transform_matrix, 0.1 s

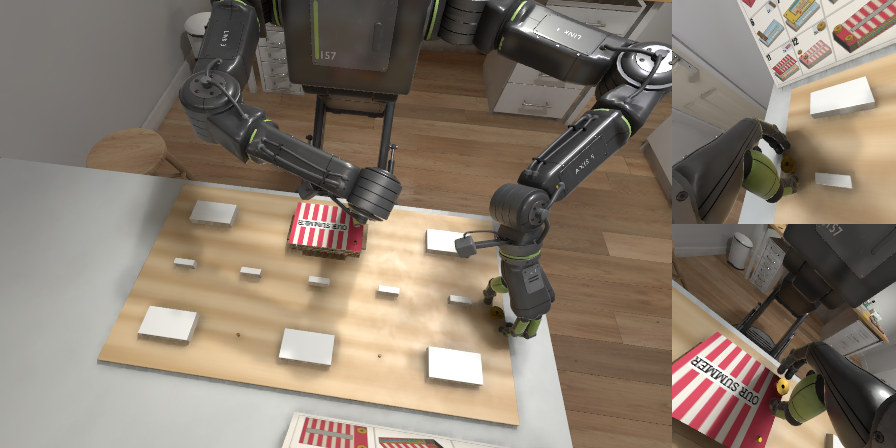R 370 59 57, 0 0 -100, -100 -6 0, 36, tips 15 21 124, 24 72 125, 6 72 125, -10 41 66, -22 39 60. L 540 341 28, 0 -1 -100, -86 -50 0, 40, tips 15 -19 124, 24 -74 125, 6 -74 125, -10 -40 66, -22 -39 60. Base. Camera 777 59 636, -54 -6 -84, -14 99 2
right matrix: 0.057 -0.998 -0.001 0.370 -0.998 -0.057 0.001 0.059 -0.001 0.001 -1.000 0.057; gripper: 0.036; thumb: 0.015 0.021 0.124; index: 0.024 0.072 0.125; middle: 0.006 0.072 0.125; ring: -0.010 0.041 0.066; little: -0.022 0.039 0.060
left matrix: 0.503 -0.864 0.000 0.540 -0.864 -0.503 -0.007 0.341 0.006 0.004 -1.000 0.028; gripper: 0.040; thumb: 0.015 -0.019 0.124; index: 0.024 -0.074 0.125; middle: 0.006 -0.074 0.125; ring: -0.010 -0.040 0.066; little: -0.022 -0.039 0.060
base: 0.000 0.000 0.000

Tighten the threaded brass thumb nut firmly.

right matrix: 0.055 -0.998 0.007 0.371 -0.998 -0.055 -0.004 0.058 0.005 -0.007 -1.000 0.057; thumb: 0.015 0.020 0.124; little: -0.021 0.039 0.060
left matrix: 0.503 -0.864 0.000 0.540 -0.864 -0.503 -0.006 0.340 0.005 0.003 -1.000 0.028; index: 0.024 -0.075 0.125; little: -0.021 -0.039 0.060
